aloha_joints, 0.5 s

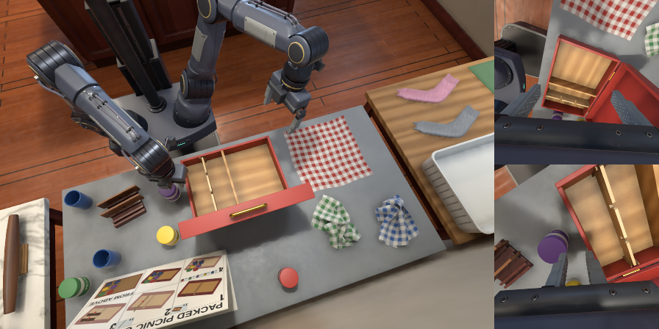R joints -60 40 -32 85 4 70 53, 424 41 937, 0 0 -100, 37 93 0, 28. L joints -1 5 -22 67 -5 102 -98, 380 405 1112, 6 -20 -98, 96 26 0, 110. Torso joints 408. Base. Camera 745 204 1730, -37 10 -93, 30 95 -2
[-0.009, 0.082, -0.384, 1.177, -0.085, 1.777, -1.711, 1.00, -1.041, 0.705, -0.553, 1.485, 0.062, 1.223, 0.920, 0.25, 0.408, 0.000, 0.000, 0.000]

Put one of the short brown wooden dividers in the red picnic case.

[-0.009, 0.082, -0.384, 1.177, -0.086, 1.777, -1.711, 1.00, -1.058, 0.551, -0.738, 1.672, 0.037, 1.173, 1.104, 0.25, 0.408, 0.000, 0.000, 0.000]
